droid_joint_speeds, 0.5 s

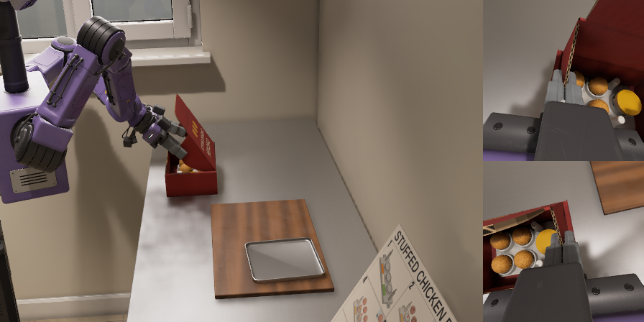R joints 148 2 47 125 -76 -69 153, 462 -64 135, 66 -23 -71, -35 -93 -3, 6. L joints 109 58 56 135 -147 -62 112, 525 130 122, 84 -26 -47, -28 -96 3, 6. Torso joints 736. Base. Camera -20 -1754 880, 34 85 -41, 92 -38 -3

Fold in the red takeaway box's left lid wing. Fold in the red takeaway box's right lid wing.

[0.00, -0.01, 0.00, 0.01, -0.01, 0.00, 0.03, 1.00, -0.01, 0.00, 0.00, 0.00, -0.02, 0.00, 0.01, 1.00, 0.000, 0.000, 0.000, 0.000]
